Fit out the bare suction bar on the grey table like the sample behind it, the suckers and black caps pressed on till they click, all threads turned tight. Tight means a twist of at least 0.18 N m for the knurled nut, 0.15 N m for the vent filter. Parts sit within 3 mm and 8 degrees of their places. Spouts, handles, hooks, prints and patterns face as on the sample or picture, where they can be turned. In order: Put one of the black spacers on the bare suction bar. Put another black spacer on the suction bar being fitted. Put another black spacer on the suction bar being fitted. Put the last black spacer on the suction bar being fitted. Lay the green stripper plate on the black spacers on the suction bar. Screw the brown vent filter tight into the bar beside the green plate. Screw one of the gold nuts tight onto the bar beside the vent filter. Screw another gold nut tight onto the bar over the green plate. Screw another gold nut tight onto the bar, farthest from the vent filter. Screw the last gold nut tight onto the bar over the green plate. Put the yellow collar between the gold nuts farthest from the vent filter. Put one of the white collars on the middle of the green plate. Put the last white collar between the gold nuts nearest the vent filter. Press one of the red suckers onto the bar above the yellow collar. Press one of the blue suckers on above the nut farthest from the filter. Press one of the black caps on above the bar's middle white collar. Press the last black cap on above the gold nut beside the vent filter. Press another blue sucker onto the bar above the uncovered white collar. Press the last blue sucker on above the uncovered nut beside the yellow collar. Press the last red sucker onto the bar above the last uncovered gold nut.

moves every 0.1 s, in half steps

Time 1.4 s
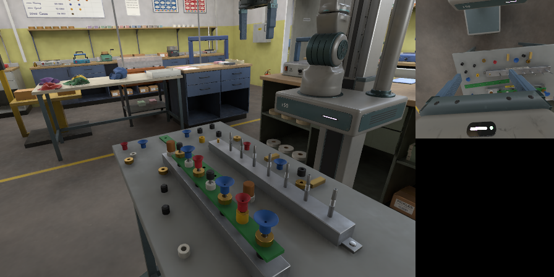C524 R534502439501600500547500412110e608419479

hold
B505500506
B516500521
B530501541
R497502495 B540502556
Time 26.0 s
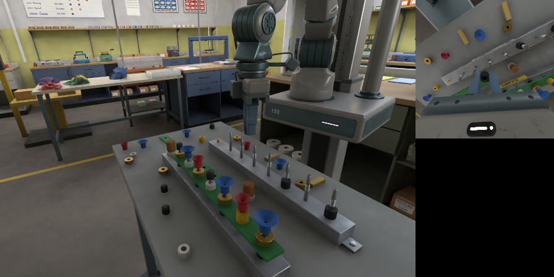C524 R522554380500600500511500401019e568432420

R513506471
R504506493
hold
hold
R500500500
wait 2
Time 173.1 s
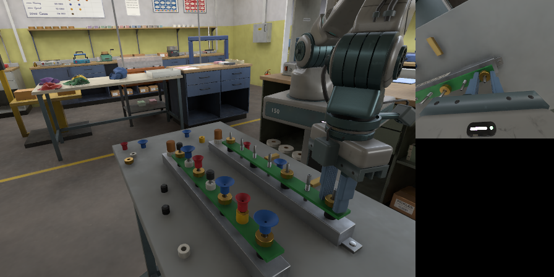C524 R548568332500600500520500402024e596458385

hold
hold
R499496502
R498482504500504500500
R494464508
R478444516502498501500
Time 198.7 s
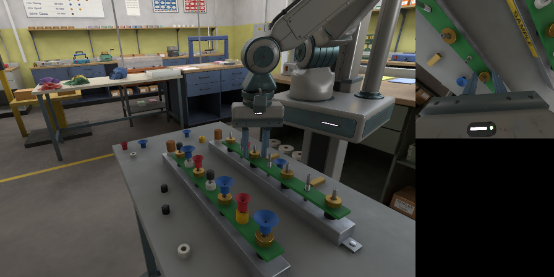C524 R524568377501600499400501507034e595459385

R496500507502384501500e471466526
R498500504501374498500e468466526
R502500501501374498500
R500500500501374498500
R500498500501374498500e464468531
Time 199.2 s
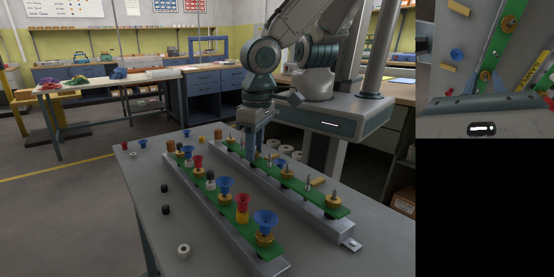C524 R524569378500600500442500419034e587450392

R498498499501374498500
R500500500501376498500
R500500500500376500500e461476532
R500500500500374500500
R501500498501374498500e465482529
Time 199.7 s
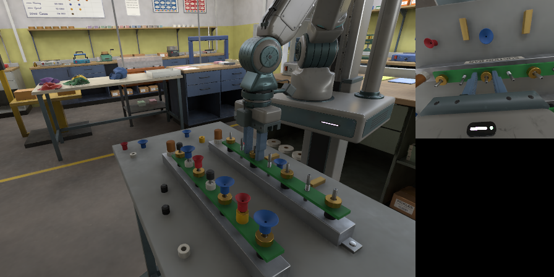C524 R524568378499600500556501417034e577443400

R500500500501374498500
R500500500501376498500
R501498498500376500500e465488529
R501500498500378500500
R500500500500414500500
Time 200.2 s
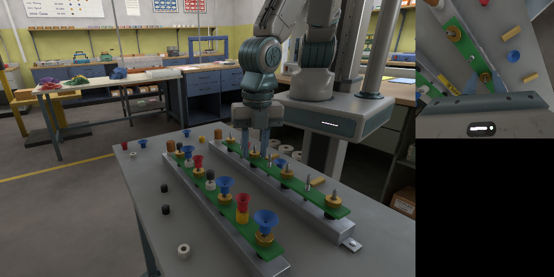C524 R524568378499600500599501512034e568440408

R499500502501466498487
R502500501500528500500
R500500500500578500500e527508478
R500500500500604500500
R498500499499612502500
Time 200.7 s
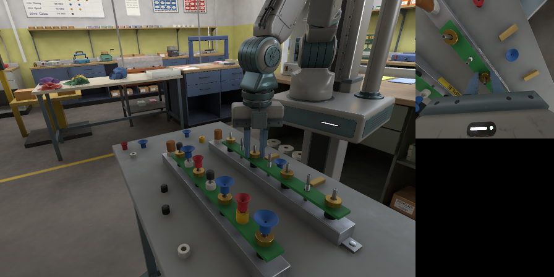C524 R524568378500600500599500485025e570441406

R498500499499614502500
R496500500499612502500
R495500502499612502500e536518469
R492500503501614503500
R492500503501614503500
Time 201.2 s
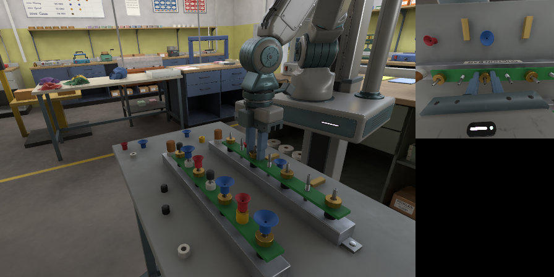C524 R525568378501600500543500410025e579444399

R491500504501612503500
R490500506501612503500
R492500507501614503500
R494500508501614503500e539532468
R493500510503610504500
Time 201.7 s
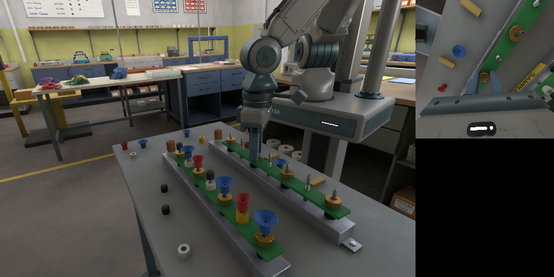C524 R524568377501600499450500413025e587450392

R493500510503578504500
hold
R494500511502510501500
hold
hold
